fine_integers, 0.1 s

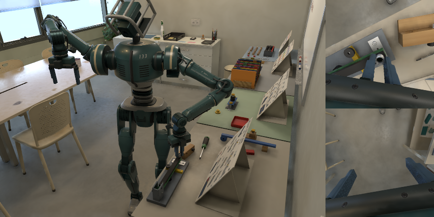R 389 -254 483, 0 0 -100, 0 100 0, 110. L 352 287 80, -1 -1 -100, -60 80 0, 19. Base. Camera 1439 435 925, -87 -18 -46, -19 98 -3
38921,-25387,48318,3,31413,22,11000,35216,28682,8022,9960,-29678,90,1891,0,0,0

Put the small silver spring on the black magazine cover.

38971,-25328,48310,2,31420,12,11000,35394,28892,7675,9658,-29751,25,1072,-5,8,0
